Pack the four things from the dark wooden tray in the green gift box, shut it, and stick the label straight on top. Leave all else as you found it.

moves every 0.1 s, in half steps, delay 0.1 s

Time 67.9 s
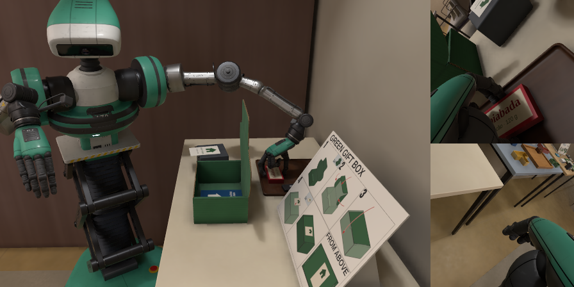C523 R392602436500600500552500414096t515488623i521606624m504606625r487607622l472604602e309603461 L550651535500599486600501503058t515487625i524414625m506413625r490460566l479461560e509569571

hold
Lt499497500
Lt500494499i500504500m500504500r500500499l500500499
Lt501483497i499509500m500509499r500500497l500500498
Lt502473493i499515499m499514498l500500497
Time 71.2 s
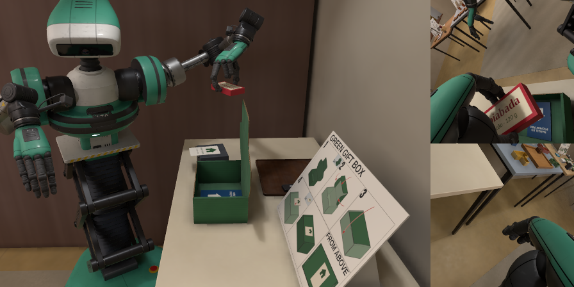C523 R392602436500600500552500414096t515488623i521606624m504606625r487607622l472604602e309603461 L504568522509599490580499560049t516480624i524417625m506416625r490457556l478459551e498551609

Re500502500 L446600444496446502500e534662470
L468608442496444502500
L482610440496444502500
L492614442498444501500
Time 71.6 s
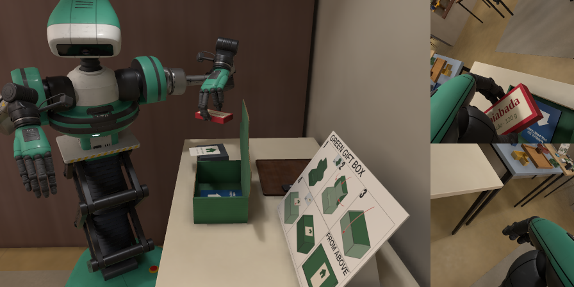C523 R392602436500600500552500414096t515488623i521606624m504606625r487607622l472604602e309603461 L494589511512599494552499586049t515481624i524417625m506416625r490457556l478459551e503578606

L499616443498444501500
L505618446497444499500
L510620448497446499500e501528484
L515616462497456499500e498546481
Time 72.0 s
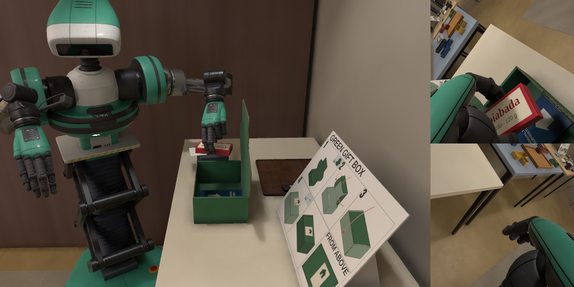C523 R392602436500600500552500414096t515488623i521606624m504606625r487607622l472604602e309603461 L494612500513599499514499599049t515481624i524417625m506416625r490457556l478459551e502585605

L516612474497470499500
L514606491499484498500
L506598499
L502584504500498500500
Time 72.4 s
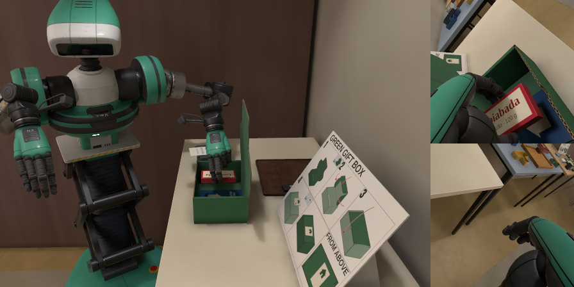C523 R392602436500600500552500414096t515488623i521606624m504606625r487607622l472604602e309603461 L496634495514599500496500600049t515481624i524417625m506416625r490457556l478459551e501594602

L502570504
L501552502
L501538502
L498520501
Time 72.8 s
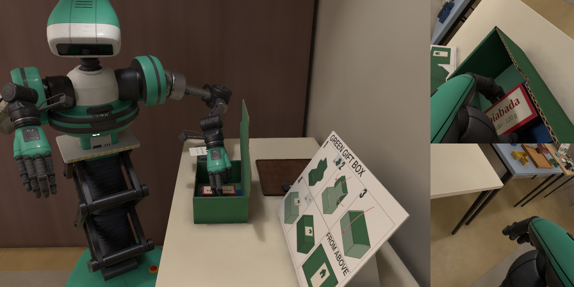C523 R392602436500600500552500414096t515488623i521606624m504606625r487607622l472604602e309603461 L497647495513599500495500600049t515481624i524417625m506416625r490457556l478459551e499598604

L498506501
L498500501
hold
Lt501474494i499514499m500513498
L500500500t500490499i500505500m500505500
